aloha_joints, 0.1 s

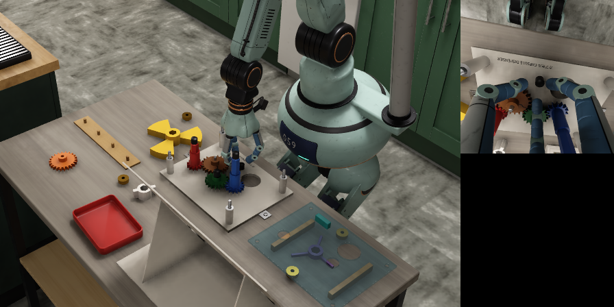R joints -7 6 139 -3 24 -60, 280 36 37, -1 0 -100, 34 94 0, 33, tips 0 -25 146, 21 12 147, -22 12 147. Torso joints 165. Base. Camera 1171 1030 1115, -51 -59 -63, -77 64 2
[-0.118, 0.111, 2.422, -0.055, 0.427, -1.055, 0.23, 0.000, -0.025, 0.146, 0.021, 0.012, 0.147, -0.022, 0.012, 0.147, 0.165, 0.000, 0.000, 0.000]

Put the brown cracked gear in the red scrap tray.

[-0.062, 0.093, 2.358, -0.026, 0.509, -1.136, 0.24, 0.000, -0.025, 0.146, 0.021, 0.012, 0.147, -0.022, 0.012, 0.147, 0.165, 0.000, 0.000, 0.000]
